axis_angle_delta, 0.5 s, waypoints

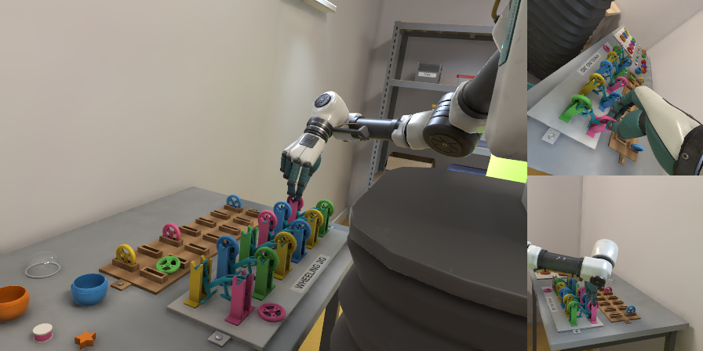R 393 -442 88, 14 7 -99, 0 100 7, 2, tips 15 39 124, 23 55 125, 6 56 124, -10 43 56, -22 42 51. Base. Camera 93 384 359, 41 -87 -26, -89 -45 10

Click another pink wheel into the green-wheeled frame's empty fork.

position: -0.1 -0.1 0.1; rotation: -0.87 -0.47 -0.17 0.6; gripper: 0.0; thumb: 0.2 2.1 -0.8; index: -0.1 -1.0 -0.4; middle: -0.1 -0.9 -0.4; ring: 0.0 0.0 0.0; little: 0.1 -0.1 0.1
base: -0.1 -0.1 0.0
